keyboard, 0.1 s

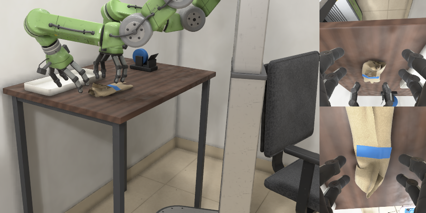R -187 378 1447, -6 99 -9, 82 0 -58, 81, tips 18 -49 146, 18 48 147, -18 48 147, -18 -48 147. L -299 364 1292, 29 87 40, -81 0 58, 90, tips 18 53 147, 18 -53 147, -18 -53 147, -18 53 146. Base. Camera 441, 1 32 95, 100 -3 0

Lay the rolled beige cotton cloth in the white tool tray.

R> f1 w1 i1 z4 L> x1
